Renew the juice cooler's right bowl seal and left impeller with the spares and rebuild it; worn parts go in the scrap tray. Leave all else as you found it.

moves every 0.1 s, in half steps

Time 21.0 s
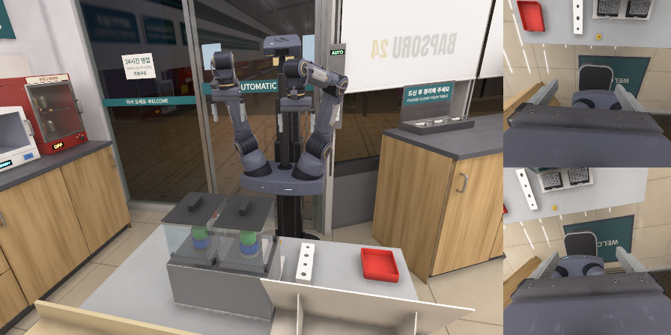C521 R471556535500600500405500530110e468529607 L537567516500600500405500530110e588531572

R500502503 L501502501
R501498501 L501498501
R501486501e500486500 L500486503e500486500
R501472501e500468500 L500472503e500468500
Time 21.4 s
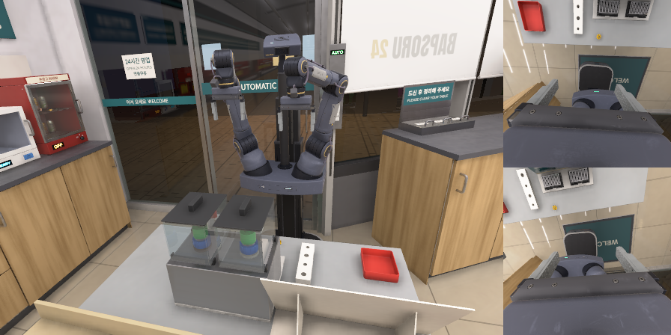C521 R471554535500600500405500530110e469528606 L537565516500600500405500530110e587530572

R500458503e500458500 L500460503e500458500
R500448503e501458496 L501448501e497456497
R499450501e501458496 L500450500e497458497
R499454501e503458497 L499454501e499456499
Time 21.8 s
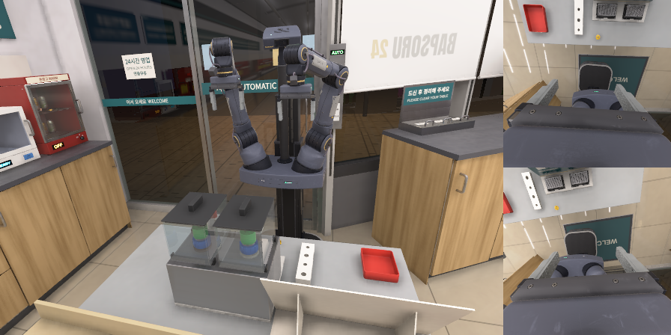C521 R471545535500600500405500530110e469520606 L537556516500600500405500530110e587521572

R501458501e500456500 L500458503e500456500
R503458503e500456500 L500458503e500456500
R500462503e499456501 L501462501e500456500
R499458501e500456500 L501458501e500456500
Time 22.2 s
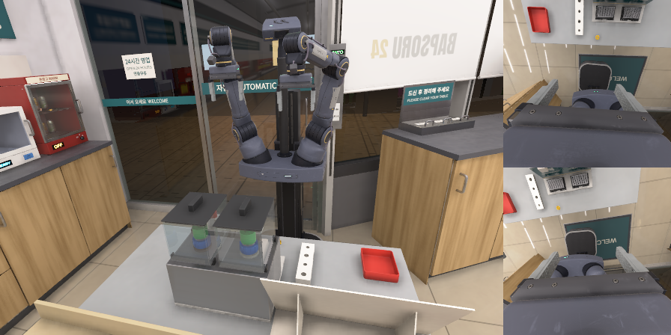C521 R471534535500600500405500530110e469510606 L537545516500600500405500530110e587511572

R501458501e500456500 L500458503e500456500
R501460501e500456500 L500458503e500456500
R500468503e499456504 L501468501e501458501
R500480503e497464506 L501480501e503464503
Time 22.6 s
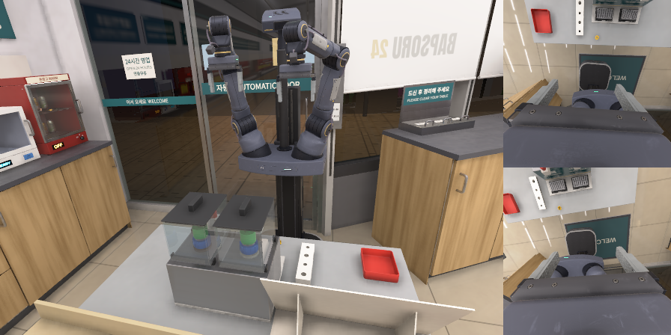C521 R471526535500600500405500530110e469501606 L537537516500600500405500530110e587502572

R500492503
hold
hold
hold
R501500501
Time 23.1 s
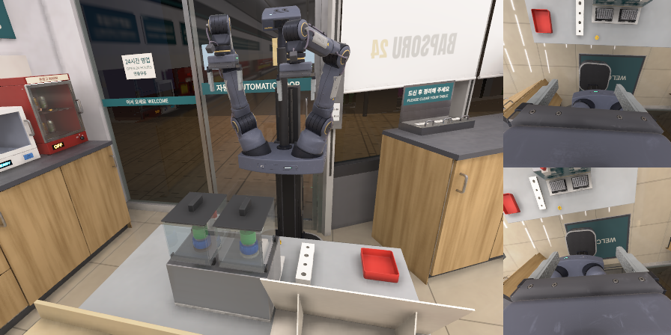C521 R471526535500600500405500530110e468499607 L537537516500600500405500530110e588500572

B501500500
B508499501
B520498502
L497502497 B533496504
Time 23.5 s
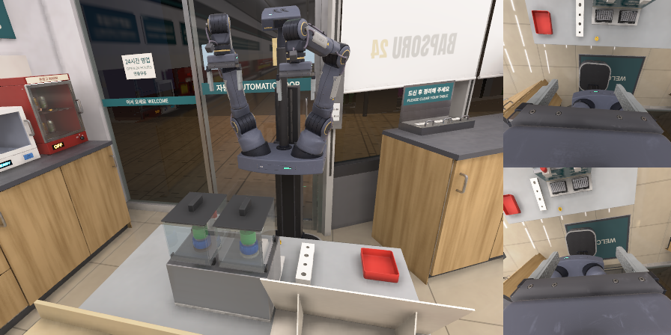C521 R470525532500600500404500529110e467499603 L536536514500600500404500530110e586500569

B544495505
B553494506
B559494507
B563494507
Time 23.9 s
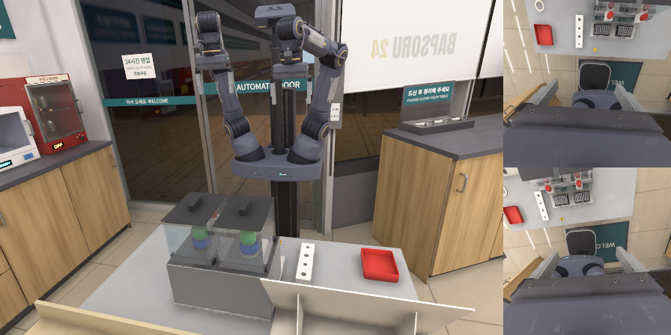C521 R463525511500600500404500528110e459499582 L529536493500600500404500528110e579500550

B562494507
B561494507
B555494507
B549495506
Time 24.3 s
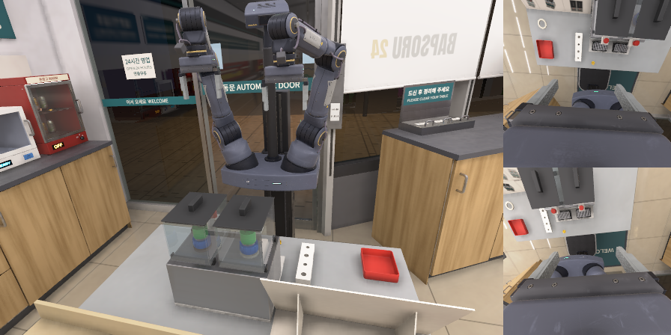C521 R456526487500600500403500526110e450499557 L523537471500600500403500526110e570500527

B541496505
B529497503
B516498502
hold
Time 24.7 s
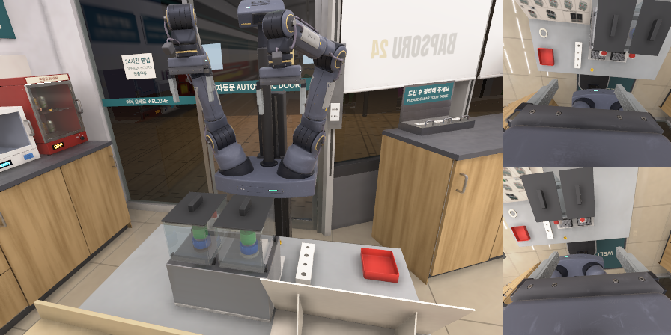C521 R451526472500600500403500525110e445498546 L519537456500600500403500525110e567499517

hold
hold
hold
hold
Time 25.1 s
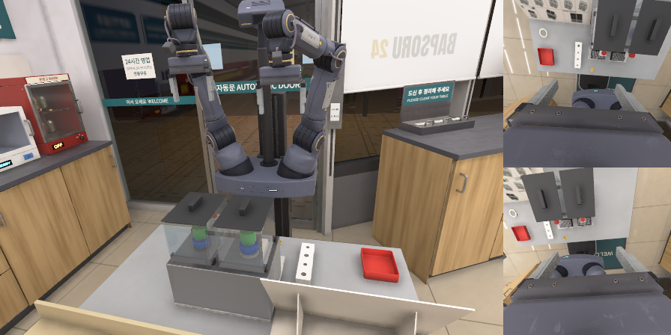C521 R452526472500600500403500525110e445498545 L519537457500600500403500525110e567499517

hold
hold
R500514497500500500460
R499530486500500500460
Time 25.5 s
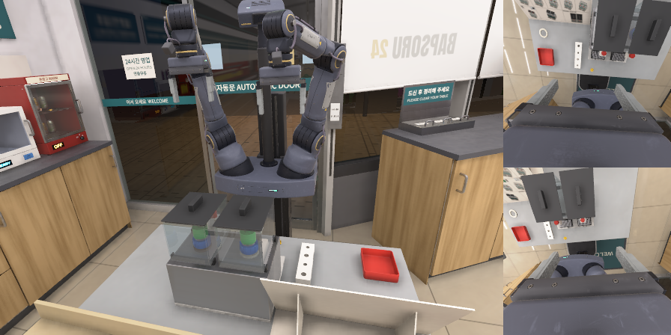C521 R451527472500600500403500525110e445498545 L519537457500600500403500525110e567500516

R499552472500500500460
R498570460
R498582455500500500460
R495588452500500500460
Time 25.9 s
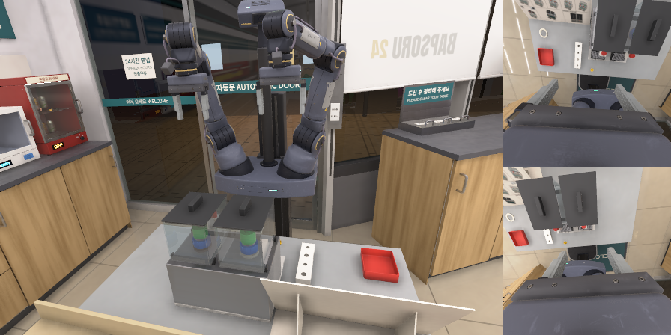C521 R451540463500600501403500525070e445499541 L519537457500600500403500525110e567500516

R497588453497500500470
R497588451
R497588451
R497588451
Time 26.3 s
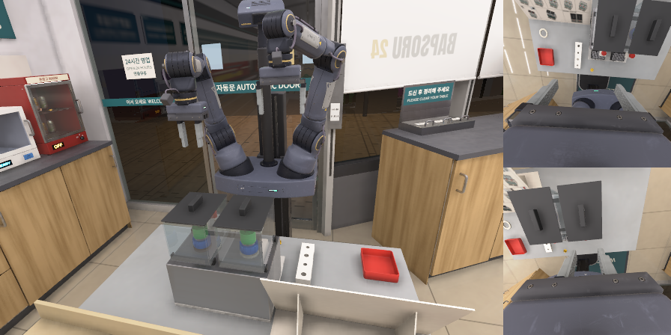C521 R450559452500600500403500525040e446502532 L519537457500600500403500525110e567500517

R498586452
R497584453
R497576459
R497560468
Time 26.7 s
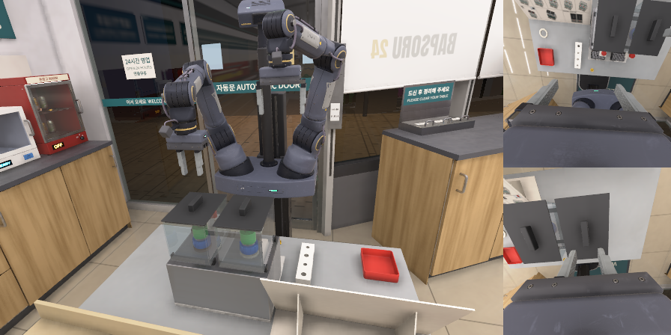C521 R450577442500600500403500525040e448508521 L519537456500600500403500525110e567500517

R499542480
R501526490
R501514499
hold
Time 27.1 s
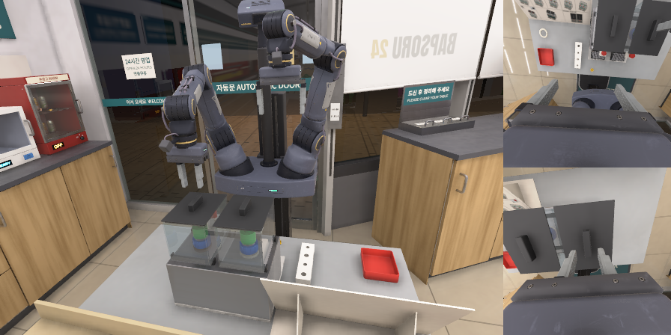C521 R449584438500600500403500525040e448510517 L519537457500600500403500525110e567499517

hold
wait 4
R500498506
hold
hold
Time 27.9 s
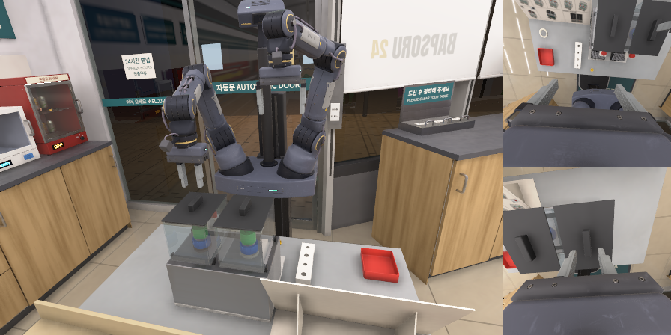C521 R449584439500600500403500525040e448510518 L519537457500600500403500525110e567500517

hold
R502512504
R500526506
R500544506
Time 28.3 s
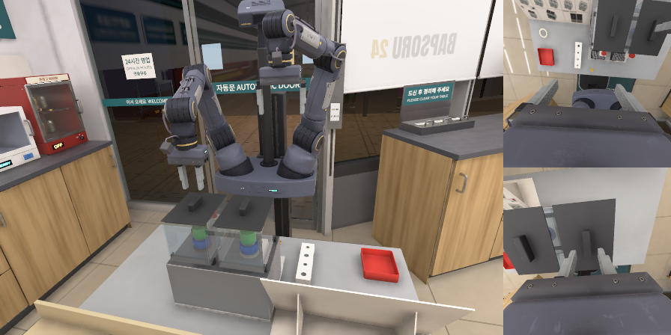C521 R450586439500600500403500525040e448510517 L519537457500600500403500525110e567500517

R502556504
R502554504
R500542503
R500530503
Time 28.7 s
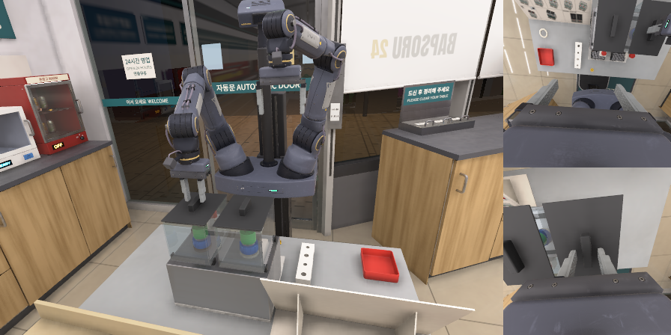C521 R450597439500600500403500525040e448512515 L519537457500600500403500525110e567500517

R500520503
R500510503
hold
hold
